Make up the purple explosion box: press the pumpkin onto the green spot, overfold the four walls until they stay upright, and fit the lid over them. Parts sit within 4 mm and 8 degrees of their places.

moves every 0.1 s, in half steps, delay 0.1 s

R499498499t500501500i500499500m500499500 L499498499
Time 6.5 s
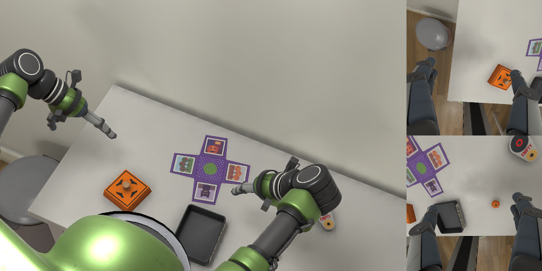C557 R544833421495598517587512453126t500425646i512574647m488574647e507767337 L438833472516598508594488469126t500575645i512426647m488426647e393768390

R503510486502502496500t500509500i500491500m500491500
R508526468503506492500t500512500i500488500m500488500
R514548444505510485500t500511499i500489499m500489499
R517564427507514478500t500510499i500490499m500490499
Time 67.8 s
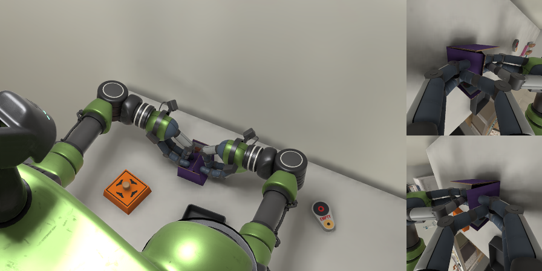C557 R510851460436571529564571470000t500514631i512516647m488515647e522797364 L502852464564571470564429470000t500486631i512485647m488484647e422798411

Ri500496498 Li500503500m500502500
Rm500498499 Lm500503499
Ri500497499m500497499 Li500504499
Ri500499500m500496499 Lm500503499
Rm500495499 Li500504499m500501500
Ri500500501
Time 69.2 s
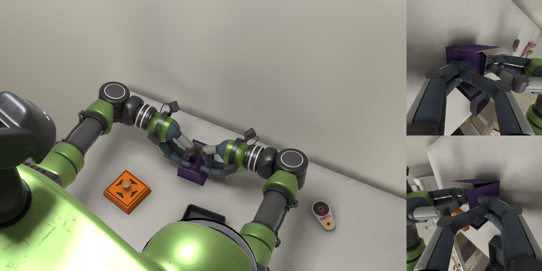C557 R510850460436571529564570470000t500513631i512514647m488513646e522797363 L503853463564571470564429470000t500486631i512486647m488485647e422798411

Lm500503499
hold
Ri500499500m500501501 Li500501500m500503499
Ri500499501m500501502 Li500502501
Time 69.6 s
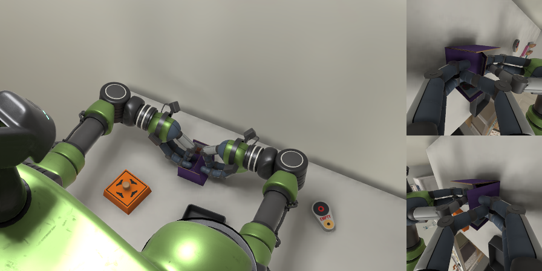C557 R510851460436571529564571470000t500514631i512516646m488514646e522797363 L503853463564571469564429470000t500486631i512485646m488485646e422798411

hold
Rm500501502 Li500503501m500501500
hold
Rm500502501 Lm500501500
Li500503499m500501500
Rm500502500 Lm500501500
Rm500503500 Li500502498
Ri500498500
Ri500497499m500501499 Li500500499m500501499
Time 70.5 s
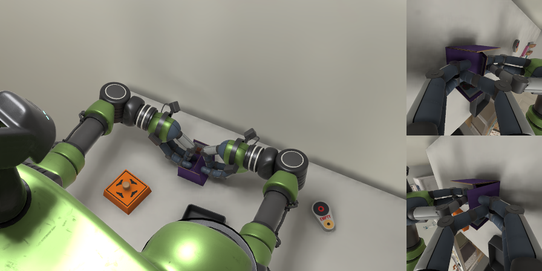C557 R510850460436571529564570470000t500514631i512516647m488516647e522797363 L503853463564571470564429470000t500486631i512486647m488485647e422798411

Ri500496500m500499500
Ri500495500
Rm500498500 Li500500501m500502500
Ri500495499 Li500501501
R494500500501498501500 Lm500503500
Ri500495498 Li500502501m500502500
Li500502501m500501500
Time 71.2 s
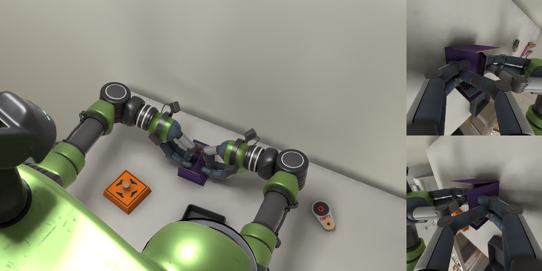C557 R510851460436571530564570470000t500514631i512515647m488516647e522797363 L504853463564571470564429470000t500486631i512485647m488485647e422798411

Ri500495497
Li500502500
Ri500494497 Lm500500499
Ri500498499m500498499 Li500502499
Ri500500501m500496499 Li500501499
Ri500501501m500495499 Li500501498m500501500
Ri500501502m500494499 Li500500498
Ri500502502m500494499 Li500500499
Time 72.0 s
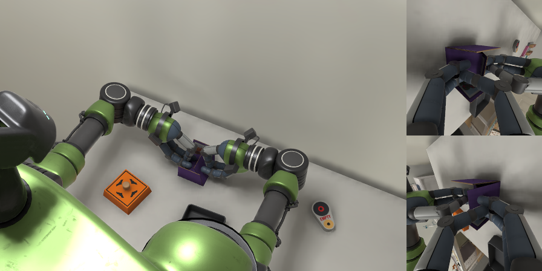C557 R510850460436571529564571471000t500513631i512514647m488514647e522797364 L504853463564571470564429470000t500486630i512485646m488484646e422798411

Ri500502502 Li500500501m500502501
Li500501501m500503501
Ri500503502 Lm500504501
Rm500496498 Lm500504500
Lm500504499
R496504498i500501499m500501500
Lm500503498
Li500502499m500502497
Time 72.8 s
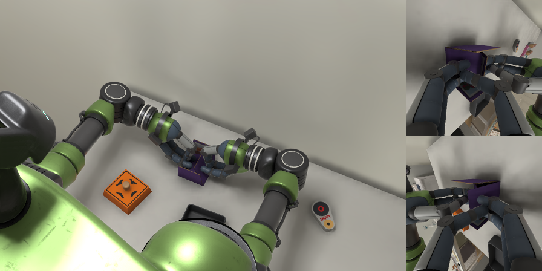C557 R510850460436571530564571470000t500514631i512514646m488514646e522797364 L503853463564571469564429470000t500486631i512485647m488486647e422798411

Rm500501501 Li500503499m500501498
Rm500502501 Li500503500m500499500
Ri500499500m500503501 Li500504501
hold
Rm500504502
Ri500497501 Lm500501500
Li500503499
Ri500495500m500502501 Li500502498
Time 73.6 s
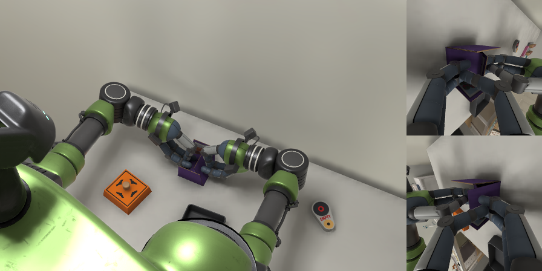C557 R510850460436571529564571470000t500514631i512515647m488516647e522797364 L503853463564571470564429470000t500486631i512486647m488484647e422798411

Rm500499500 Li500502497
Ri500496499m500498499 Li500501497
Li500500499m500502500
Ri500497498m500497498 Li500500501m500503501
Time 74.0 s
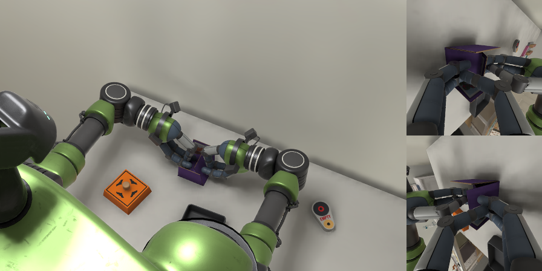C557 R510851460436571530564571470000t500514631i512514647m488517648e522797364 L504853463564571470564429470000t500486630i512485645m488484646e422798411

Rm500498499 Lm500504500
Ri500497497
R497500497m500497500 L496496498m500504499
R500498497i500499500m500496500 L490490501
R504496496i500500501m500495499 L481484506i500502500m500502499
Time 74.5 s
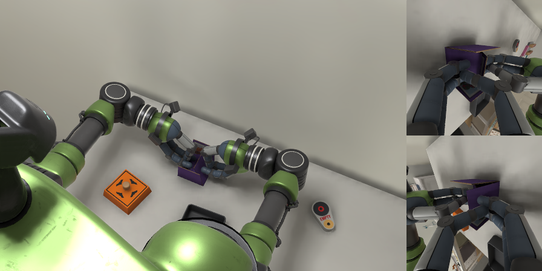C557 R510851460435571529564571471000t500514631i512514645m488515647e522797364 L503853463564571469564429470000t500486631i512485647m488486647e422798411

R510494493i500500501m500498499 L476482509i500501500m500500499
R517496489m500499499 L470486511
R523496487 L465490513
R528498486m500499500 L464496514
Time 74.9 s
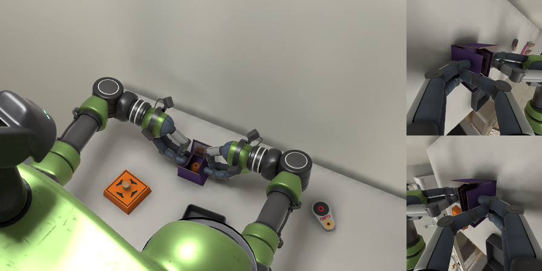C557 R512850459435570529564571471000t500514631i512515647m488515647e523797363 L499850465564571469564429470000t500486631i512485647m488485647e421799410

R530500483m500499500 L463498515m500501500
R541494479 L455494519
R546488476 L451488521m500501500
R535486482 L464488514m500501500
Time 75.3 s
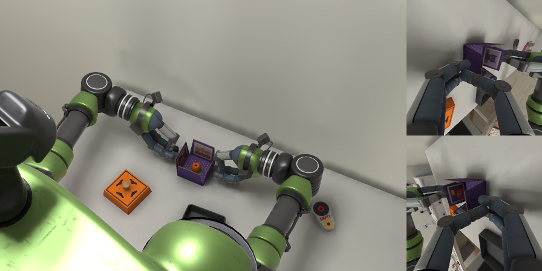C557 R519850456435570529564571471000t500514631i512515647m488516647e525797362 L492850469564571469564429470000t500486631i512485647m488484647e418799412

R517492489 L481492506
hold
hold
hold
R499500490507500493500t500481511m500500499 L491476487508500506500t500519511i500500499m500500499
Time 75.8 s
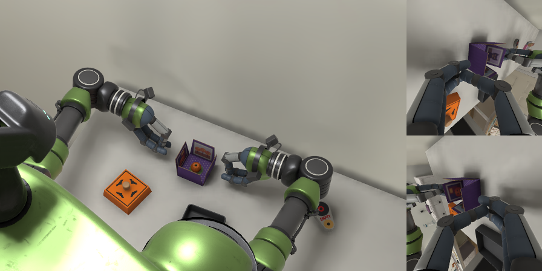C557 R522849454435570529564571471000t500514631i512515647m488516647e526797362 L488849470564571469564429470000t500486631i512485647m488484647e417798413

R499500482516500488500t500462514i500508500m500508499 L480452475516502512500t500539515i500492500m500492500
R497502470528498483500t500459512i500516500m500516500 L469444460525504518500t500542513i500484500m500484500
R497500464533498480500i500519500m500519500 L462452450529506522500t500529505i500485500
R497502464536498477500t500481501 L458470446531506525500t500514501
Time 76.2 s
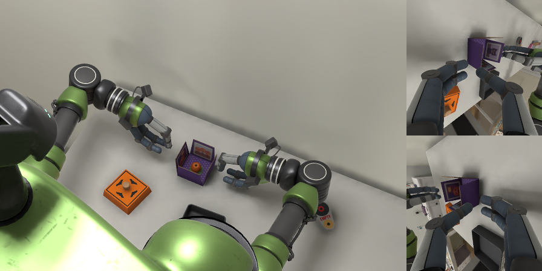C557 R522849452440572535568569477023t500482644i512522647m488522647e524800357 L485843467559577475568436464024t500518645i512478647m488478647e415802405

R497502464536498477500 L458484449533506527500
R496504466536496477500t500494500 L457494450534506526500
R496504466535496476500 L457496450534506526500
R490504471535496476500 L455498449533506527500
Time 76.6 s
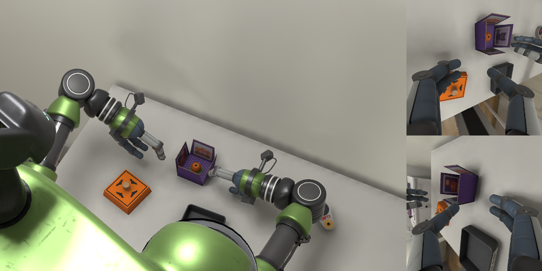C557 R522850446450569552579561495054t500464646i512535647m488535647e516805343 L476839457543590493576460449046t500532646i512469647m488469647e410807387

R484504477536498477500 L457498447533506527500
R480504481536498477500 L457504447533506527500
R477504483536498477500 L458510449531504525500
R477502486538498476500 L464516457527504521500
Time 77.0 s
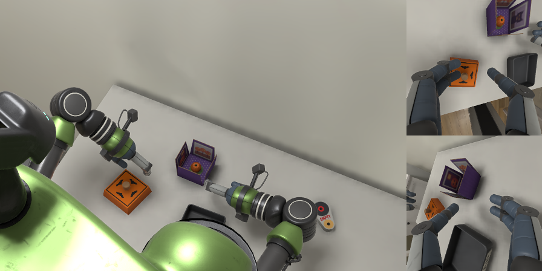C557 R520850442458563565586550507054t500464646i512535647m488536647e512807337 L469839449529595509579482441046t500532646i512468647m488469647e406808377

R477502486538498476500 L472520466521504516500
R478502485536498477500 L482516481512504510500
R479504486534496477500 L491508490507502505500
R481504488531498480500
